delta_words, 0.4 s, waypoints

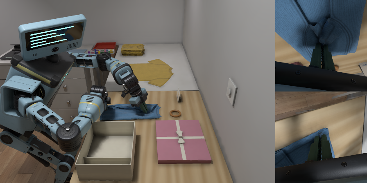R -224 761 1157, 2 82 57, 3 -57 82, 4. L 15 756 1094, 38 93 0, 52 -21 83, 4. Base. Camera 1581, -2 50 87, 100 4 0

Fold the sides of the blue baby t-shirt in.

R up 2 away 1 open 1 L right 1 away 9 tipleft 1 close 1 B500500500
